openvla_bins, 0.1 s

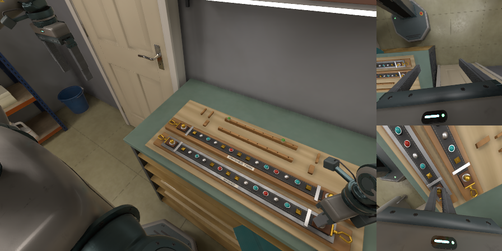R 389 275 526, 8 66 75, 97 -23 10, 16. L -412 -197 669, 8 67 74, -86 -33 40, 128. Base. Camera 666, -8 -66 -74

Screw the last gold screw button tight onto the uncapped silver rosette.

128 128 128 131 157 160 0 128 128 128 128 128 128 255 128 128 128
